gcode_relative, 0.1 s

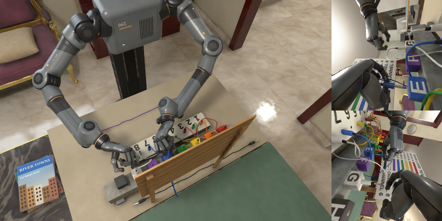R 667 -294 1049, 90 -13 -42, 26 93 27, 13, tips 17 26 108, 26 67 109, 6 44 75, -13 40 67. L 676 -114 1022, 92 1 -39, -22 84 -50, 0, tips 13 -34 107, 25 -55 109, 6 -45 63, -14 -43 56. Base. Camera 931 -297 1896, -44 26 -86, 47 88 3

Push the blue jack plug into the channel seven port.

T1 G91 G1 X0.0 Y0.0 Z0.0 A0.0 B0.0 C0.0 S13.1
T2 G91 G1 X0.1 Y-0.1 Z-3.6 A-0.1 B-0.2 C0.0 S0.0
